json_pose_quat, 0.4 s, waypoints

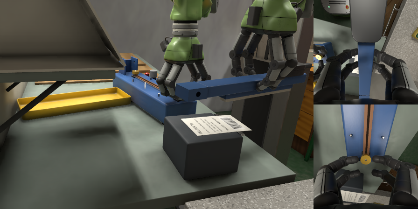R 524 221 73, -1 8 -100, -100 -8 0, 28, tips 18 -22 130, 18 22 131, -18 21 130, -18 -21 130. L 483 396 160, 0 0 -100, 1 100 0, 29, tips 18 22 146, 18 -22 146, -18 -23 146, -18 22 146. Base. Camera 926 731 292, -50 -79 -35, -85 52 5
{"right": {"position": [0.524, 0.221, 0.073], "rotation": [0.028, -0.733, 0.679, 0.030], "gripper": 0.028, "thumb": [0.018, -0.022, 0.130], "index": [0.018, 0.022, 0.131], "middle": [-0.018, 0.021, 0.130], "ring": [-0.018, -0.021, 0.130]}, "left": {"position": [0.483, 0.396, 0.160], "rotation": [0.000, 0.004, 1.000, -0.001], "gripper": 0.029, "thumb": [0.018, 0.022, 0.146], "index": [0.018, -0.022, 0.146], "middle": [-0.018, -0.023, 0.146], "ring": [-0.018, 0.022, 0.146]}, "base": [0.000, 0.000, 0.000]}

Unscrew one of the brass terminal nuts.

{"right": {"position": [0.539, 0.215, 0.073], "rotation": [0.040, -0.335, 0.941, 0.015], "index": [0.018, 0.022, 0.130], "ring": [-0.018, -0.021, 0.131]}, "left": {"position": [0.483, 0.396, 0.162], "gripper": 0.014, "thumb": [0.019, -0.011, 0.129], "index": [0.017, 0.023, 0.119], "middle": [-0.019, 0.023, 0.118], "ring": [-0.019, -0.024, 0.118]}, "base": [0.001, 0.000, 0.000]}
